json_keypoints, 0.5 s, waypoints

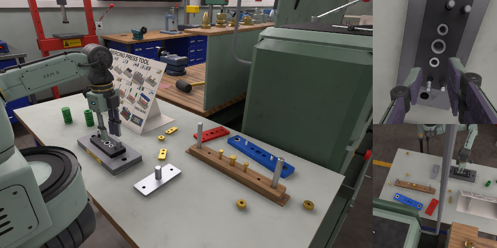R 515 326 92, 0 -2 -100, 97 23 -1, 32. Base. Camera 198 -308 485, 65 60 -47, 68 -73 2
{"arm": {"points": [515.0, 328.5, 212.1, 489.6, 319.8, 92.3, 539.9, 331.6, 92.0]}, "base": [0.0, 0.0, 0.000]}

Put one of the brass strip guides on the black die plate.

{"arm": {"points": [574.2, 267.7, 223.1, 544.9, 275.6, 103.0, 603.5, 257.3, 103.2]}, "base": [-0.4, 0.3, 0.000]}
